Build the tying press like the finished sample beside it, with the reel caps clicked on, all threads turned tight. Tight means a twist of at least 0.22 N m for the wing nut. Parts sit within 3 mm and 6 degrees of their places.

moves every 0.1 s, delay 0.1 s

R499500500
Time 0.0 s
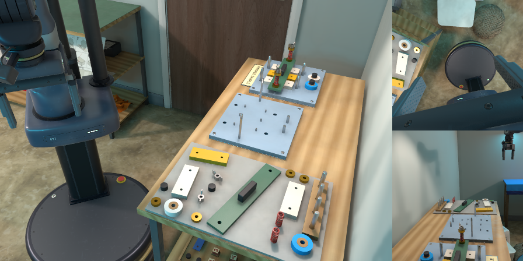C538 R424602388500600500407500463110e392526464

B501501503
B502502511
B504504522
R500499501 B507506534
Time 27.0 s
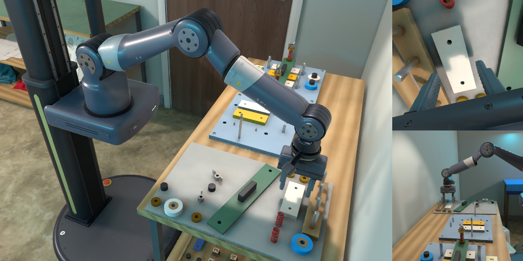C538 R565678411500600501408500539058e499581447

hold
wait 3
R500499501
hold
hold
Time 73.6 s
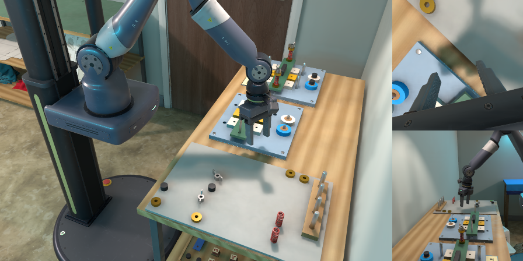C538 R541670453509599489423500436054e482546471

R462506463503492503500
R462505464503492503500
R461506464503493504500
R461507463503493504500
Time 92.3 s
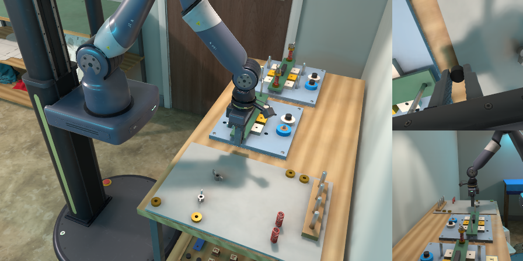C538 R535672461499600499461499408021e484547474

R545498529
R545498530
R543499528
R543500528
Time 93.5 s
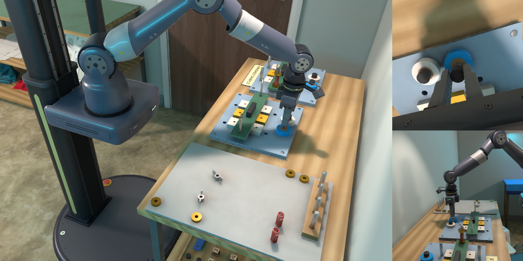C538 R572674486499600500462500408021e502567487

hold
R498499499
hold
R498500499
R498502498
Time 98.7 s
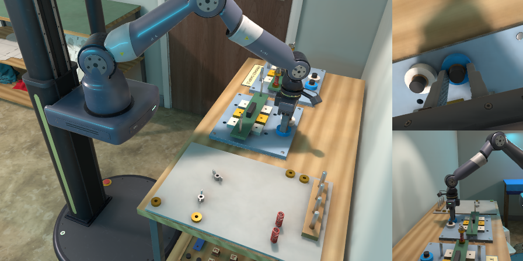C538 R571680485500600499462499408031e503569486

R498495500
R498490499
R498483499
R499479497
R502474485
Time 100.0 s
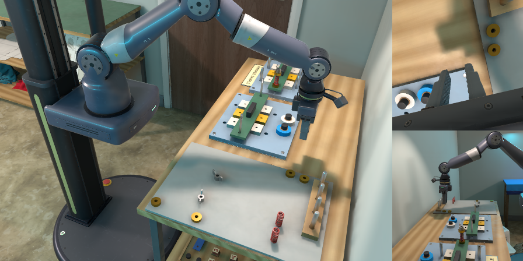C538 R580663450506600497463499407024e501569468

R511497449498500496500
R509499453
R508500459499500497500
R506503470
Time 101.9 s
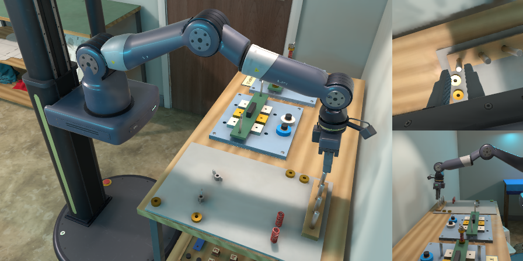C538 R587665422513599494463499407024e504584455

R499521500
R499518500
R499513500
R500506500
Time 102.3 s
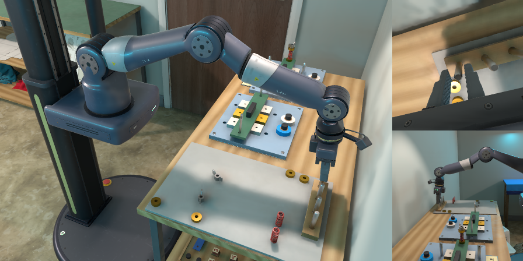C538 R587674422512599494463499407024e505588455

R499501500
R499499500
R499499500500500500476
hold
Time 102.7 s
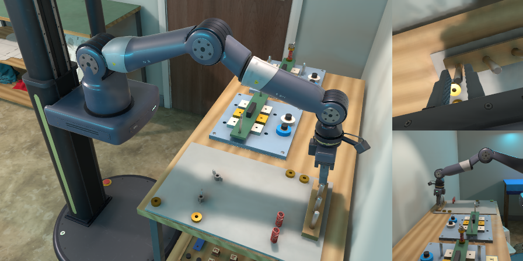C538 R587675422513599494463499407024e505588455

hold
hold
hold
hold
R499495500
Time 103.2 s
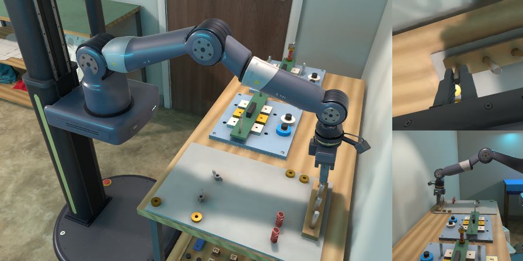C538 R587675422512599494463499407011e505588455

R499491500
R499483500
R498478502
R496475516
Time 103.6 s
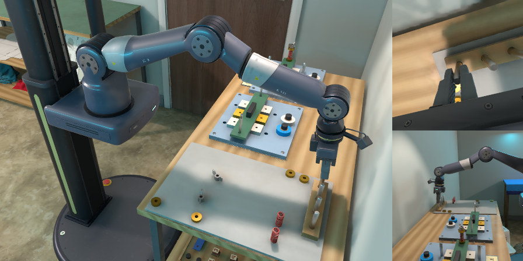C538 R587669422513599494463499407011e504585455

R493476531
R491481542
R491487548
R491492550
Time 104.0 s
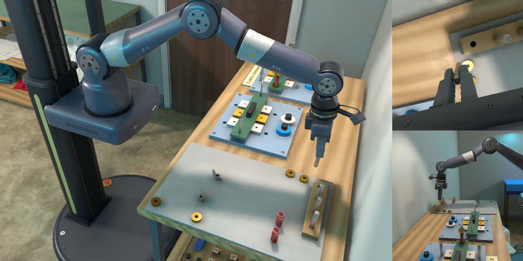C538 R584661438513599494463499407011e501571464

R490493551501501500500
R489494551
R489495551
R490497551
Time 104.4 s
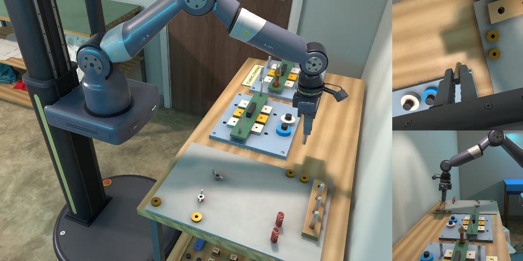C538 R579659461513599495462500408011e497562476

R491497550
R490497550
R490498550
R490500550
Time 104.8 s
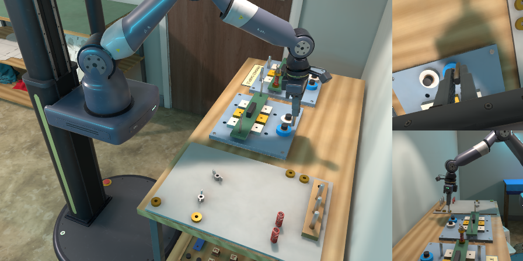C538 R575659482513599494462500408011e494557486

R490502549
R490505546
R491507543
R492513537
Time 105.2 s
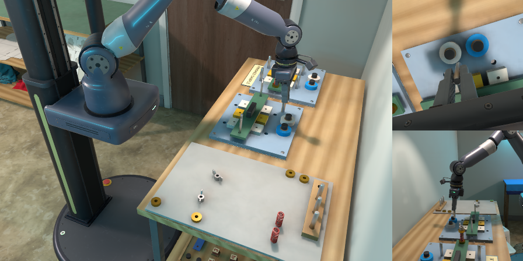C538 R571661503513599494462500408011e493556496

R494517530
R496518519
R497515508
R499508502
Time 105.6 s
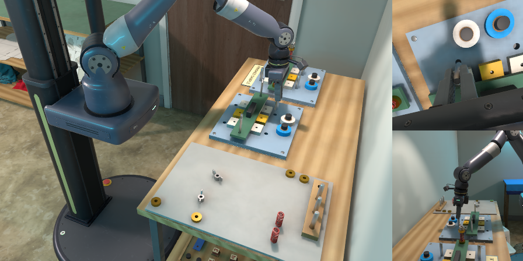C538 R569668512513599495462500407011e495559501

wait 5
R498499499
hold
R499499499
hold
R499499499
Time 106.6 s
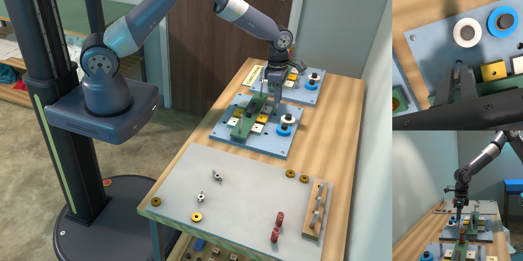C538 R569669512513599495462500407011e495559501

hold
R499501499
R499503499499501500500
R499504499
R499504500
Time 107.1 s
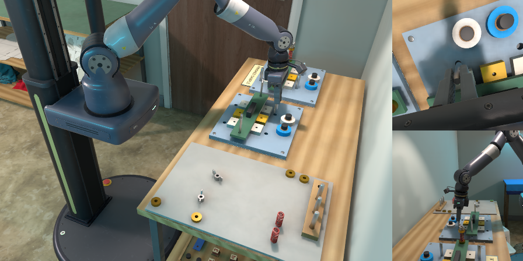C538 R569671511512599494461499408011e496560502

R499504500
R499505500
R499505499
R499505499
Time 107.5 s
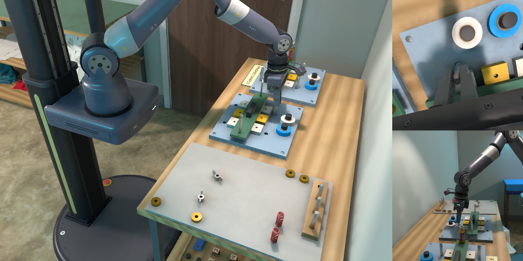C538 R569673512512599494461499408011e497562502

R499505499
R499505499
R499504499
R499503499
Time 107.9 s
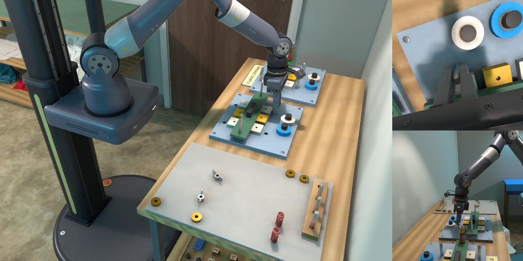C538 R569676511512599494461499408011e497563502

hold
hold
R498500499500500500510
R498500499500500500509
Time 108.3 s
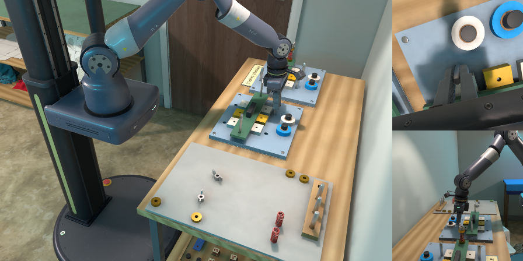C538 R569676511512599494461499408013e498563502

hold
hold
hold
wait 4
R499492500
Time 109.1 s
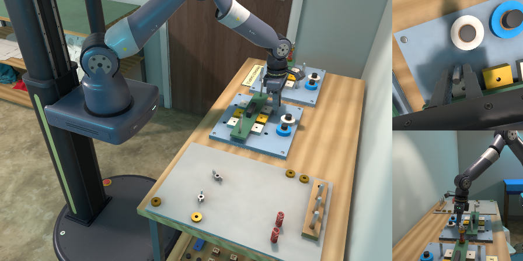C538 R569676511512599494461499408020e498563502

R499484500
R499475500
R499469497
R501470482
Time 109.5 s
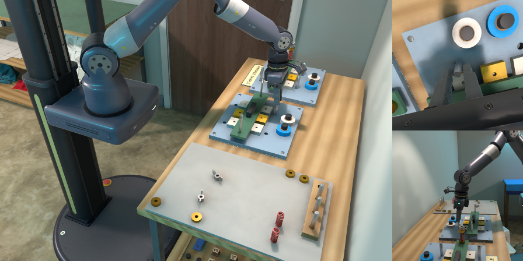C538 R569667511512599494461499408020e494558501

R503475465
R504484453500501500500
R505491448
R505495446
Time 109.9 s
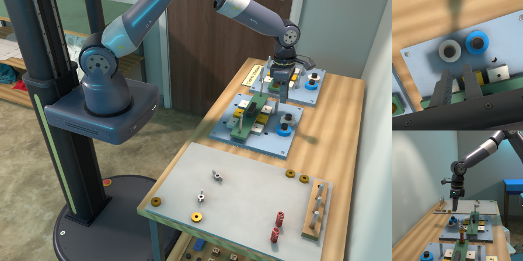C538 R571660493512599494460499408020e493555492

R504497446500501499500
R504499446
R505499447500501500500
R505500446
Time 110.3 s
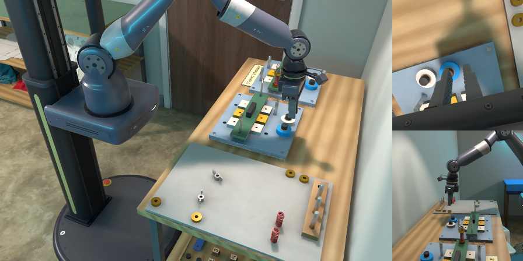C538 R574659470513599494459500409020e494557480

R505501446500501500504
R505500446
R505500446
R504501446499501499500
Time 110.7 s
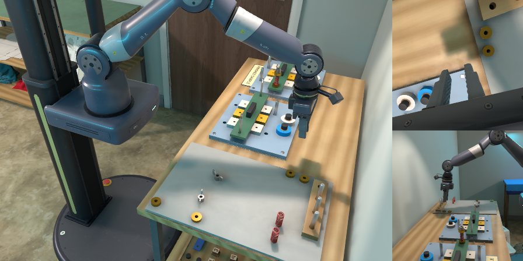C538 R578660447512599495459500409024e497563469

R504501446
R505501447500501500500
R505502450500501500500
R504504453
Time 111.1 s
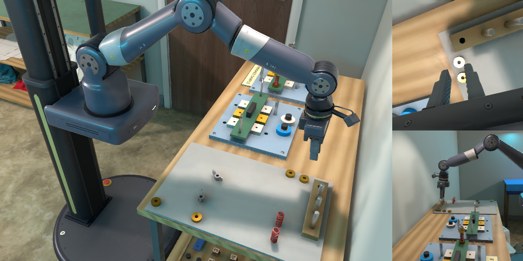C538 R581661424513599494457500410024e499573457

R503504460
R502505471
R501505481500501500500
R501503490
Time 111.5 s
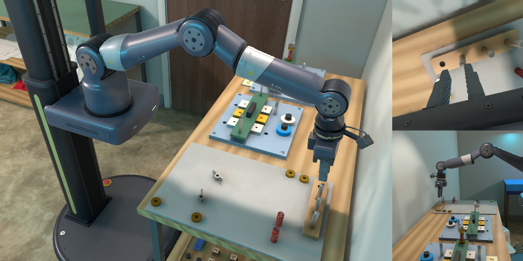C538 R582663411512599494457500410024e501583450

hold
hold
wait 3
R499499501
hold
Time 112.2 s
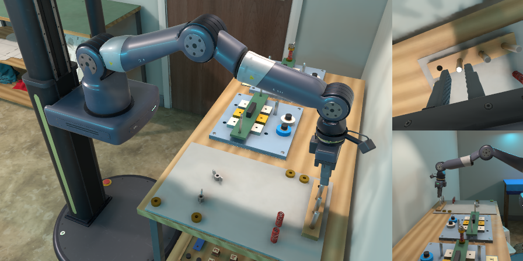C538 R583664410512599494456500410024e501584450

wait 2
R499506500
R499514500
R498520500
R499520499
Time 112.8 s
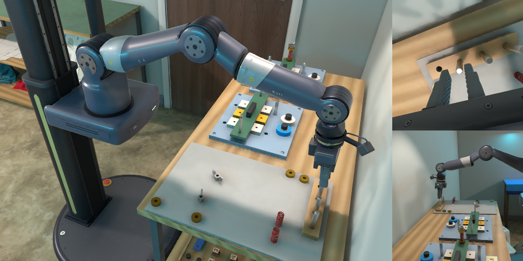C538 R583668410512599494456500410024e502586449

R499517499
R499514500
R499506500
hold
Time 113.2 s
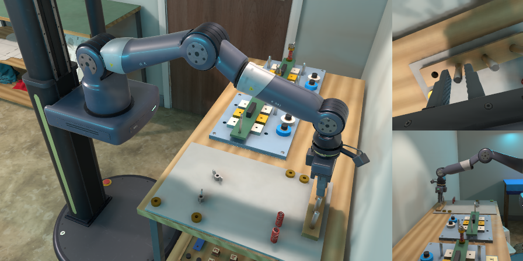C538 R582675410512599494456500410024e503589449

hold
R499499501499500499476
hold
R499499500500500500500
